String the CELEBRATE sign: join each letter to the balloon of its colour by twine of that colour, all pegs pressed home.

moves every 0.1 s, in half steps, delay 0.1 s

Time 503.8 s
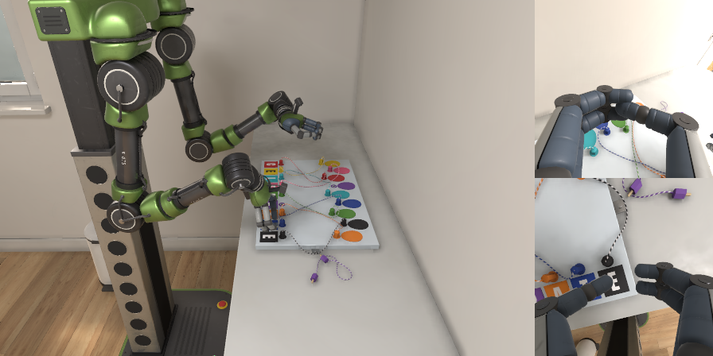C529 R504666479530595494472503404025t500479630i512521631m488521630e408651477 L540625540573522435435493424000t500500622i512501626m488501626e432651586

R590494456512544521500 Lt500503501i500498502m500497502
R590504456512544521500 Lt500506503i500495503m500494503
R590510458512546521500 Lt500508504i500493504m500493504
R588522460512546523500
R586530461512544523500 Li500495503
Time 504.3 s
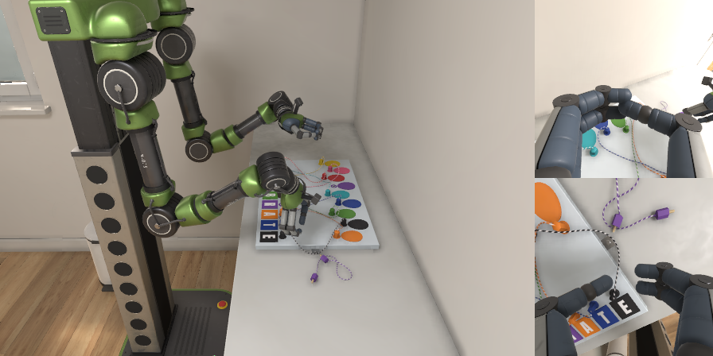C529 R522667471513599496444504417025t500479630i512521631m488521630e431651473 L539625540573522435435493424000t500506624i512497629m488495630e432651586

R577538467512542521500 Lt500498499i500502499m500502499
R567540470510538519500 Lt500486491i500512493m500511493
R554536477509530517500 Lt500478481i500519485m500519486
R540530481505524512500 Lt500480481i500518485m500518486
R525518488503516506500 Lt500486487i500514490m500513491
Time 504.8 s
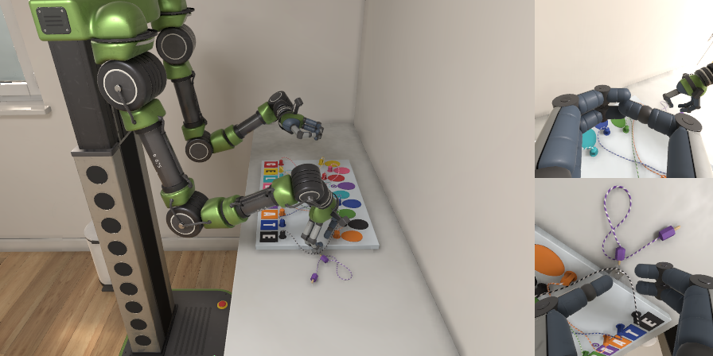C529 R536674465498600502425500434025t500479630i512521631m488521630e445648469 L540625540573522435435493424000t500501622i512500626m488500626e432651586

R512510495 Lt500490492i500509495m500508495
Lt500494495i500506498m500505498
R500500500500500500500 Lt500497497i500503499m500502499
Lt500500499i500500501m500499501
Lt500503502i500497503m500496503
Lt500506503i500494504m500494504
